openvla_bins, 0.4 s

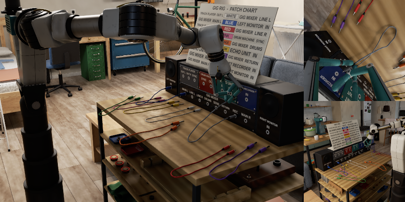R 296 18 1363, 29 85 44, -74 -9 67, 28, tips 0 -10 175, -38 -22 122, -6 5 173. Base. Camera 569, -2 -95 -31

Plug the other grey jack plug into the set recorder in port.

148 128 142 128 128 128 19 128 128 128 128 128 128 128 128 128 128 128 128
